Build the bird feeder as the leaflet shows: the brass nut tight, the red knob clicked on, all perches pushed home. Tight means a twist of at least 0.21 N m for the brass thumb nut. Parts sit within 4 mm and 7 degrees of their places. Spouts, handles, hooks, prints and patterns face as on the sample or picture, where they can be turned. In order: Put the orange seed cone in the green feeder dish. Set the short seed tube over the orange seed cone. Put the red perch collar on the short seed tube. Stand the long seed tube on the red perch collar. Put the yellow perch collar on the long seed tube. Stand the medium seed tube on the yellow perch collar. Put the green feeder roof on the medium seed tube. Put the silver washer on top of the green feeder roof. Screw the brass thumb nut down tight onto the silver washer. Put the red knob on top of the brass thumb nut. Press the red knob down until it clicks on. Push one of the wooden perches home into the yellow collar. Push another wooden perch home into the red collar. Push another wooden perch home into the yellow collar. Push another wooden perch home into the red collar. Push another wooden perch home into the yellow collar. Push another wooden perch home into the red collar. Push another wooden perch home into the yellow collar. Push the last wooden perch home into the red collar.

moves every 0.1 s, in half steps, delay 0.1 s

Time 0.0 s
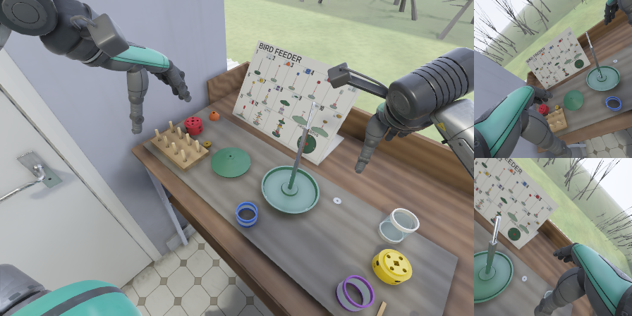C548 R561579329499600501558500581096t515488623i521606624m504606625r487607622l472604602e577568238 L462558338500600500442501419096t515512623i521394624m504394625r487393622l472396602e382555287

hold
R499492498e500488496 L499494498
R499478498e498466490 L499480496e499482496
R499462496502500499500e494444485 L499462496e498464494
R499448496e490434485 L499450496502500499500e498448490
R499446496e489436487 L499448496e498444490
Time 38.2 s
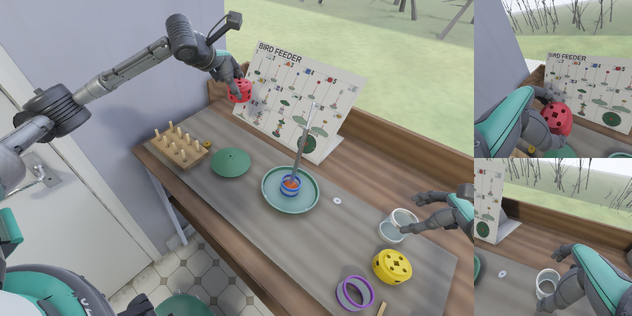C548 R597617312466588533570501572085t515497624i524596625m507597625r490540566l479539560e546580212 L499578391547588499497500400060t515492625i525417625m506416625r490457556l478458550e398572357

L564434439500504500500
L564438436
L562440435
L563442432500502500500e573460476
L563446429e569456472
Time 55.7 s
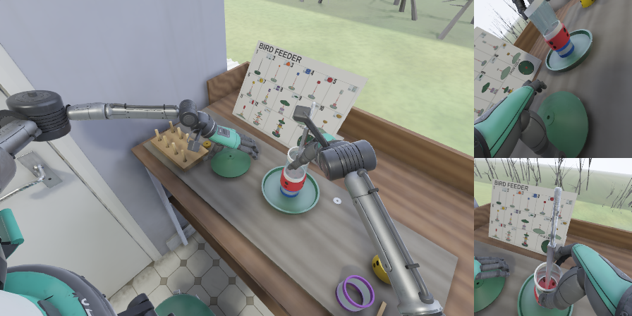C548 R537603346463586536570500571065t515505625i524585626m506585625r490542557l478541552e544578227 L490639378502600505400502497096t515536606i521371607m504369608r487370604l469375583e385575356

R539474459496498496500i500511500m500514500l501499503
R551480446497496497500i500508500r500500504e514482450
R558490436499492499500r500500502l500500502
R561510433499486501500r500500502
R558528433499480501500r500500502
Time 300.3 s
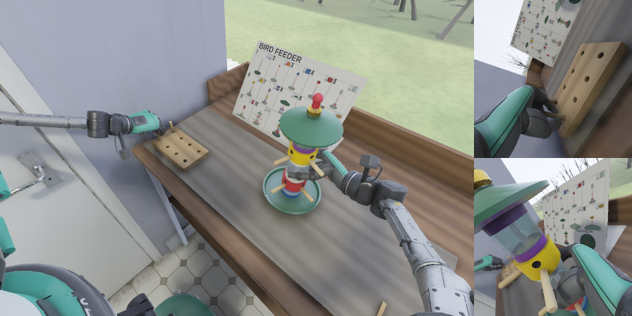C548 R534613347411539523525500597043t516517624i524572625m507576625r490543556l478541551e539563243 L423632403492588546416519449000t519460624i518438626m507456574r490460566l479461560e340556332

L500498500t501494498
L500494500t501494498
L500486500t501494498
L501472499t501494498
L501460499
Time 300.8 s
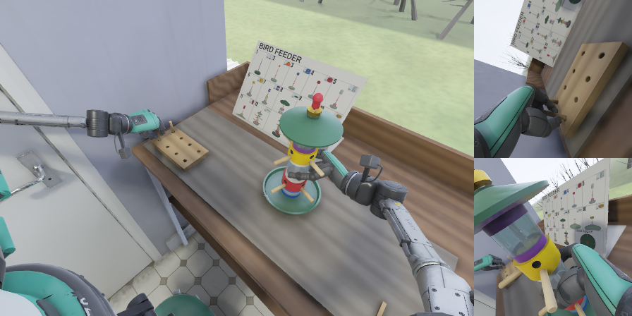C548 R534613347411539523525500597043t516517624i524572625m507576625r490543556l478541551e539563243 L423631403492588546416519449000t519458623i519437626m506456574r490460566l479461560e340556331

L503452497
L510450496497500497500e489496488
L527458491489500494500
L549470485479500489500
L572490478468500483500
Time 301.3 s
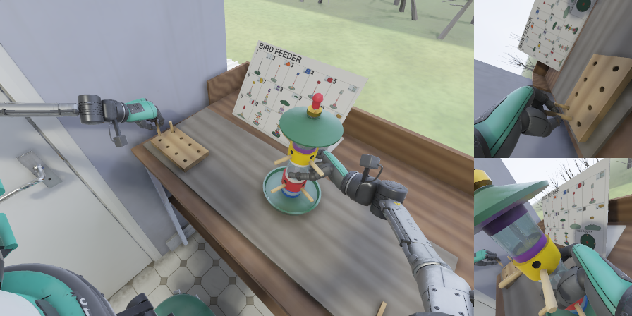C548 R534613347411539523525500597043t516517624i524572625m507576625r490543556l478541551e539563243 L425620402494590543417520448000t520457623i519436626m506456574r490460566l479461560e338554329

L590498474463500477500
L600504471459498475500
Rt502547483 L603508471456498475500
L605508472454498474500
L603510474456500475500
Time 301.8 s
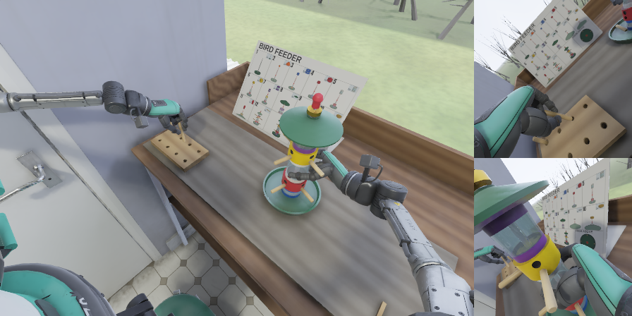C548 R534613347411539523525500597043t516517624i524572625m507576625r490543556l478541551e539563243 L449620395513599511421517441000t520457623i519436626m506456574r490460566l479461560e349561340

L602512472457500474500
L602512472457498474500
L602512472459498475500
L602514472459498475500
L599516472459498475500
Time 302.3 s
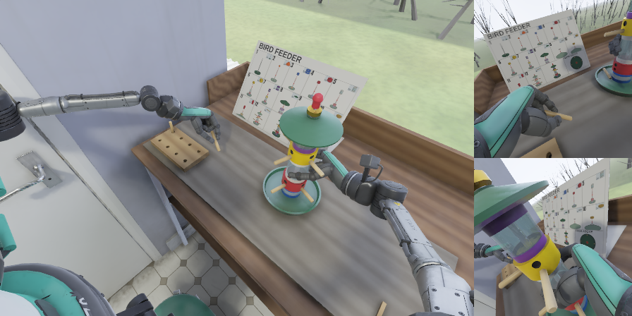C548 R534613347411539523525500597043t516517624i524572625m507576625r490543556l478541551e539563243 L478623386535590473424510435000t520457623i519436626m506456574r490460566l479461560e366571350

L599516472457498474500
L601516468457498474500
L601518465457498477500
L597516463460498477500e583556490
L589516464464498479500e577552484
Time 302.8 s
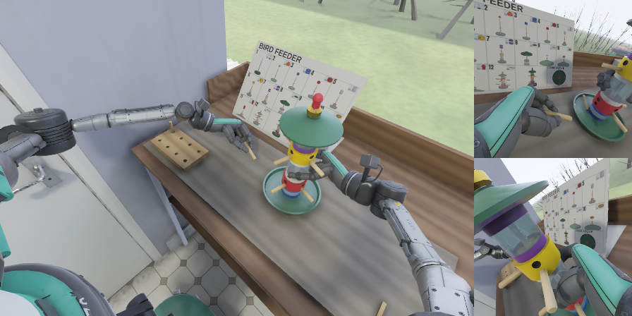C548 R534613347411539523525500597043t516517624i524572625m507576625r490543556l478541551e539563243 L505627377553562442426500433000t520457623i519436626m506456574r490460566l479461560e387586352

L572512464474498483500
L554508464483498491500
L530500473492498494500
L514500482
L505500490
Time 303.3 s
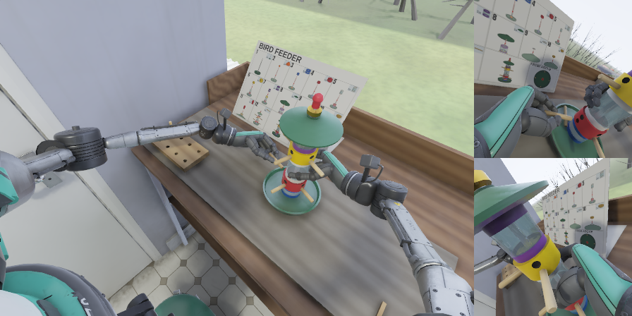C548 R534613347411539523525500597043t516517624i524572625m507576625r490543556l478541551e539563243 L522629368560541432426495432000t520457623i519436626m506456574r490460566l479461560e401595349

hold
hold
L500498494503496503500
L503498489504494504500
L505498482504494504500
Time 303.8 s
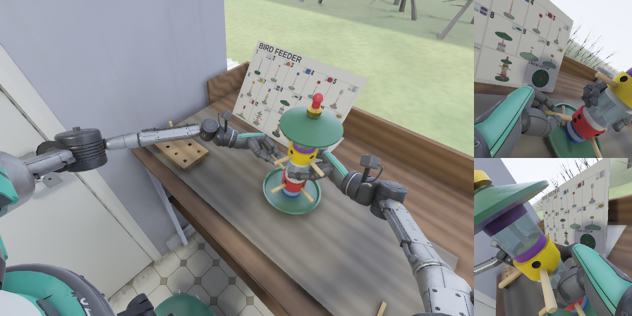C548 R534613347411539523525500597043t516517624i524572625m507576625r490543556l478541551e539563243 L523629367561542432427495431000t520457623i519436626m506456574r490460566l479461560e400595349

L507498480504496504500
L506498483
L506498489
hold
L503498494
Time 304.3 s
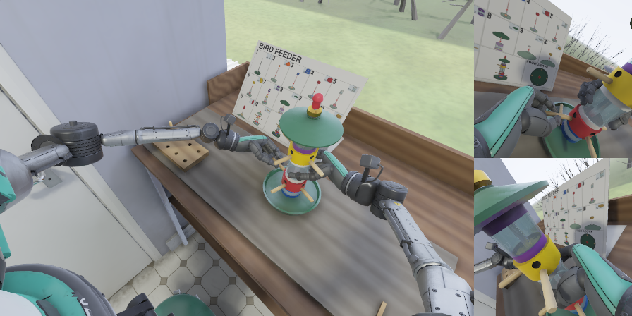C548 R534613347411539523525500597043t516517624i524572625m507576624r490543556l478541551e539563243 L525629364562545436430495429000t519457623i519436626m507456574r490460566l479461560e399592350

Lt500498499
Lt500497499
Lt501496499
hold
Rt501547482m499476490
L500500497503502500500t501495498
L499498499
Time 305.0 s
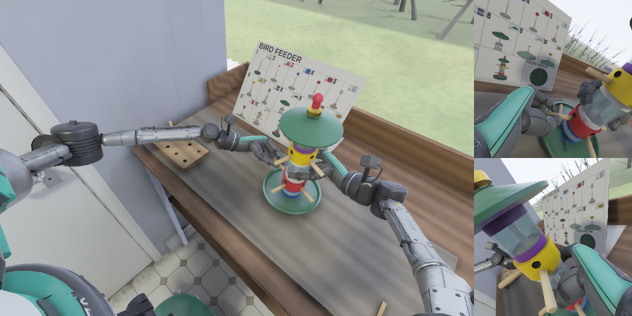C548 R534613347411539523525500597043t516517624i523572625m507576624r490543556l478541551e539563243 L525629364562545436430495429000t519456623i519436626m507456574r490460566l479461560e399592350

L499498501
L497498503t500499499
L499500501497498497500
L499502501494498497500t501498499
L500502500493500495500t501496499
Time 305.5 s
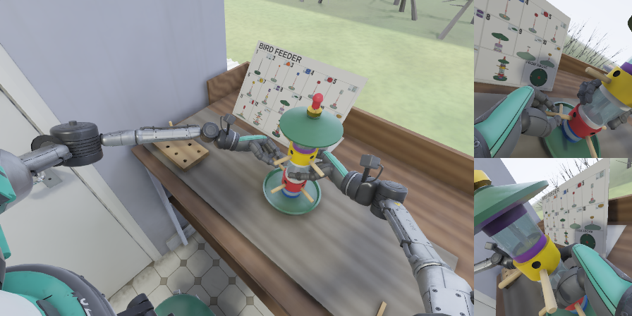C548 R534613347411539523525500597043t516517624i524572625m507576624r490543556l478541551e539563243 L524629364562545436429496429000t519457623i519436626m506456575r490460566l479461560e399592350

L503500497494500497500t501497499
L503500494t500497500
L505498493
Lt499498499
Lt499496498
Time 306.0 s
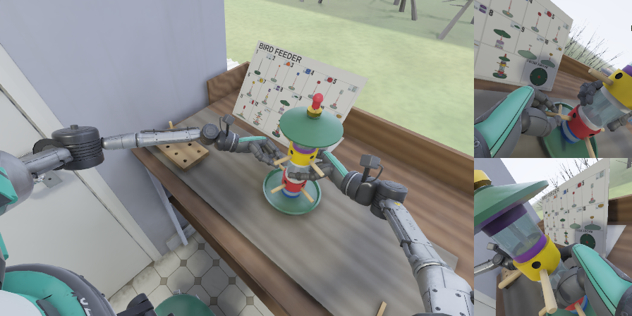C548 R534613347411539523525500597043t516516624i524572625m507576624r490543556l478541551e539563243 L525629363563541434430494429000t520457624i519436626m506456574r490460566l479461560e399594349

Lt499499500
L499498499t500501500
hold
hold
R500500500500500500500
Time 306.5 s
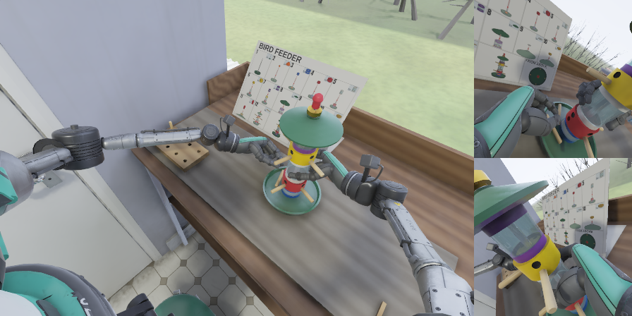C548 R534613347411539523525500597043t516517624i524572625m507576624r490543556l478541551e539563243 L525629363563542434430494429000t519455622i519440626m506456575r490460566l479461560e399594349

hold
hold
hold
hold
L500498497505498506500t498506502i499500500
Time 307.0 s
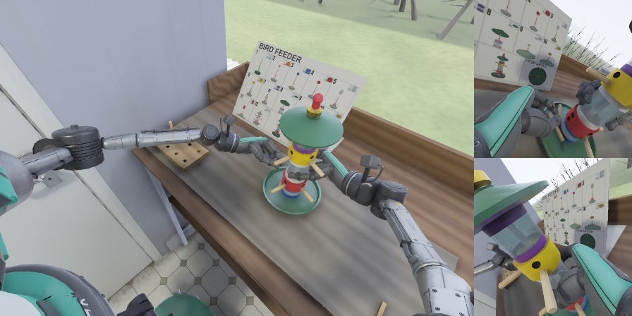C548 R534613347411539523525500597043t516516624i523572625m507576624r490543556l478541551e539563243 L525629363563542434430495429000t519455622i519440626m506456575r490460566l479461560e399594349

L502498496511494512500t496516502i496495500
L502496493516490515500t496521502i496489500
L503496492518490516500t497522501i497485500e504432526
L503494492518490519500t499520500i499483500e509432522
L502496490520488522500t500519500i500482500e511448515
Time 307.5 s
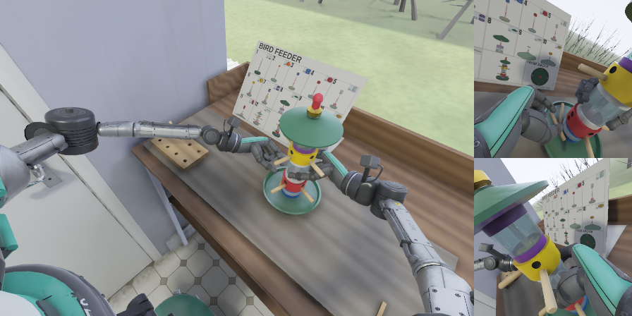C548 R534613347411539523525500597043t516516624i523572625m507576624r490543556l478541551e539563243 L526629362562554443434496425017t515475625i515430626m507456575r490460566l479461560e399583354

L502494490523486522500t500518500i500483500e511474506
L503494492524484524500e513496499
L506494492524484524500e520498498
L506498492522486521500
L509500492513492515500
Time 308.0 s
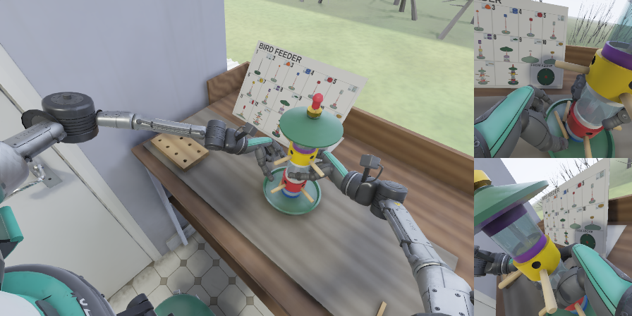C548 R534613347411539523525500597043t516516624i523572625m507576624r490543556l478541551e539563243 L526628360554575463445499416051t515498625i515408626m507456575r490460566l479461560e403576356

L506506495507496507500
L506510495
L504510496
L506508497
L506508497
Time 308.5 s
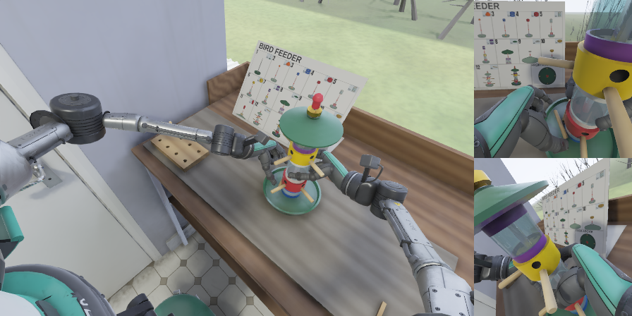C548 R534613347411539523525500597043t516516624i523572625m507576624r490543556l478541551e539563243 L528630359551581471449501414052t515499625i515408626m507456575r490460566l479461560e406577355

L506510495
L506510495
L506508497
L506508497
hold
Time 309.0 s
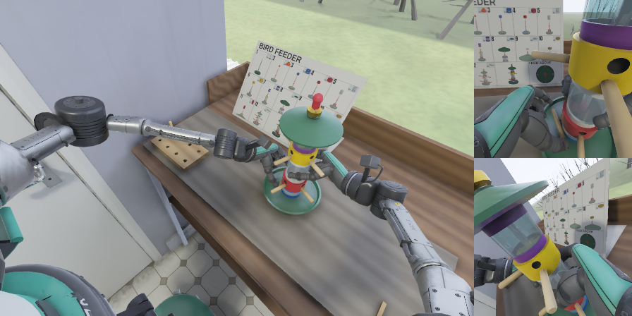C548 R534613347411539523525500597043t516516624i523572625m507576624r490543556l478541551e539563243 L529632358550581471449501414052t515499625i515408626m507456575r490460566l479461560e408578354

L503504497
hold
hold
hold
L500502500
L501506499500498500500
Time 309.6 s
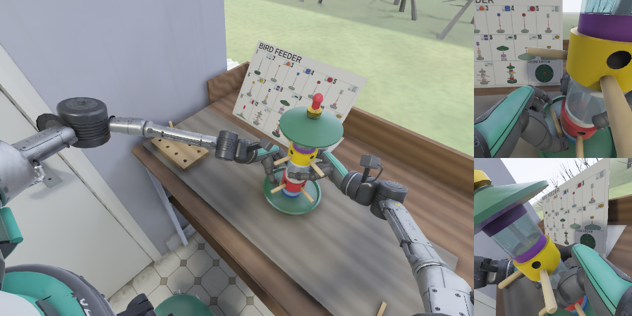C548 R534613347411539523525500597043t516516624i523572625m507576624r490543556l478541551e539563243 L530633358551581471449501414052t515499625i515408626m507456575r490460566l479461560e409579354

L501510499
L500514497501496501500
L500514497
L500512497500496500500
L500510500500498500500
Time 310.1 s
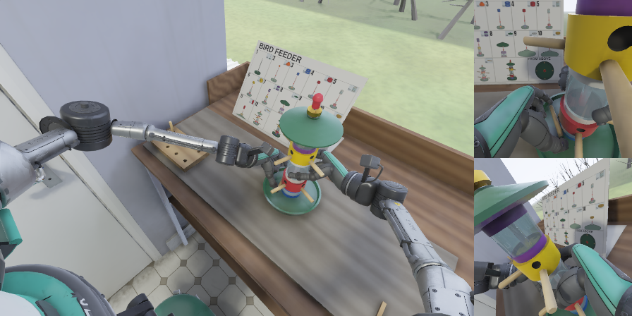C548 R534613347411539523525500597043t516516624i523572625m507576624r490543556l478541551e539563243 L530637357551582472451501413052t515499625i515408626m507456575r490460566l479461560e410581353

L499508499
L500506500i500499499
L500504500
Lt500495500i500504500m500500498r500500499l500500499
L499504499t500492500i500507501m500500497r500500497l501500497
Lt500494500i500505501m500500497
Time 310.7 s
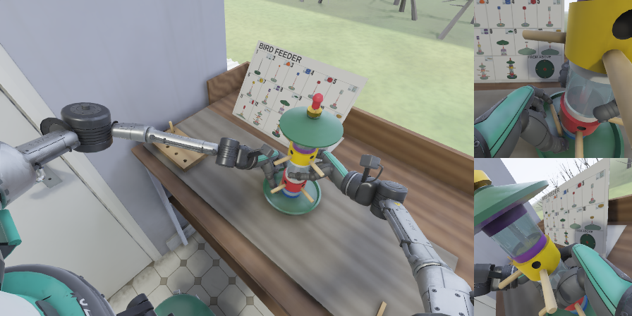C548 R534613347411539523525500597043t516516624i523572625m507576624r490543556l478541551e539563243 L530638357551582472451501413051t516499625i515409625m507456574r490460566l479461560e410582353

Lt499502500i500496500m500500501r500500501l500500501
Lt498504499i499494499l500500502
Lt498499500i499499500
Lt498493500i500507500m500500499r500500499l500500499
Lt499488500i501512500m500500497r500500497l500500497
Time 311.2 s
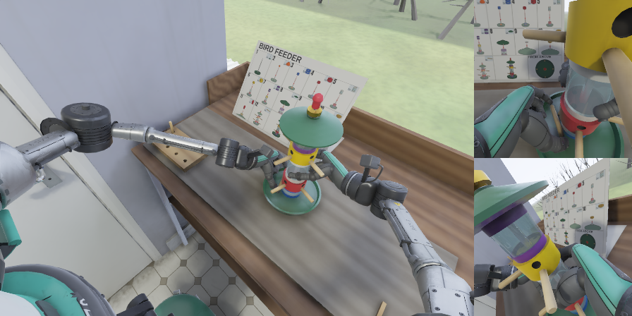C548 R534613347411539523525500597043t516516624i523572625m507576624r490543556l478541551e539563243 L530638357551582472451501413050t516497624i515408626m507456574r490460566l479461559e410582353

Lt499487500i500512500l501500497
Lt499487500i500511500m500500497r500500497
Li500511500m500500497r500500497l501499498
Lm500500497l501500498
Lm500500497r500500497l500500498
Lm500500497l500500498
Lm500500497r500499497l500500498
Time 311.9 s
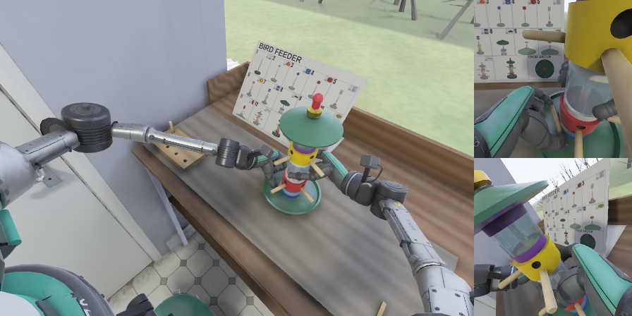C548 R534613347411539523525500597043t516516624i523572625m507576624r490543556l478541551e539563243 L530638357551581472451501413044t516493625i515413626m507456567r491460560l479461554e410582353

L500500500
L499498501m500499497l500499498
L496490504
L490484507r499499499
L481480512
L469478517e470480511
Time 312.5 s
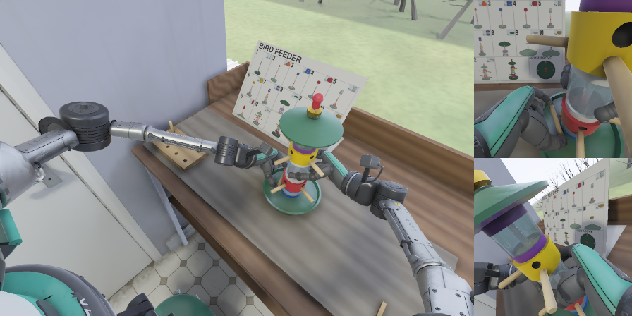C548 R534613347411539523525500597043t516516624i523572625m507576624r490543556l478541551e539563243 L529636358551582473451501413044t515493625i515413626m507455563r490459557l479459551e408581353

L455478525t501488500r500499499l500499499e454476512
L443480530500498500500e444480510
L436482534499490501500e440484506
L432486532500482503500e440488503
L431490531501470504500e448494499
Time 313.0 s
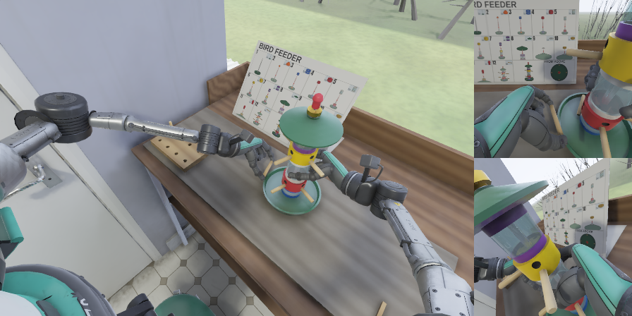C548 R534613347411539523525500597043t516516624i523572625m507576624r490543556l478541551e539563243 L516631364552582474454501411044t515493625i515413626m507455563r490458556l478458551e396576356

L431494528501460504500e456500497
L434494525500454506500e465498497
L434498522500452506500
L434498522501452507500
L434500522501450507500
